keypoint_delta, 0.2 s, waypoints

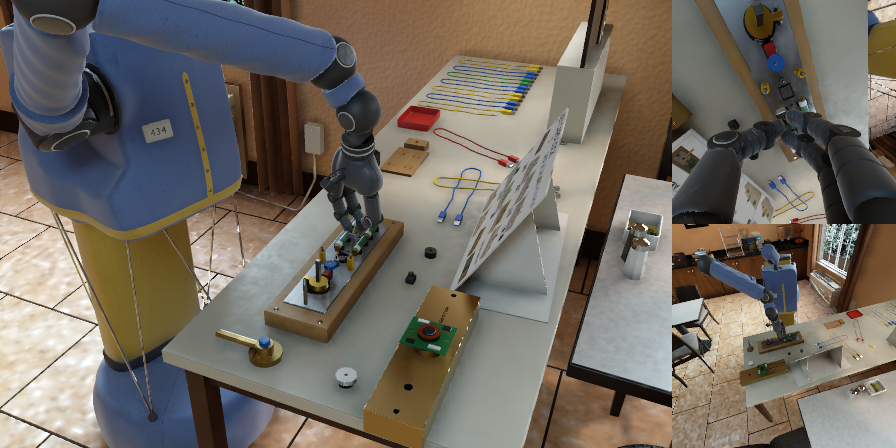R 32 690 1134, 0 97 23, -63 -18 76, 0, tips 0 -10 176, 15 12 179, -15 6 177. Base. Camera 816, -1 52 85, 100 1 0

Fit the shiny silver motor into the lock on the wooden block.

R476512497499500501499500501t500503499i500493497m500500500 B500500500
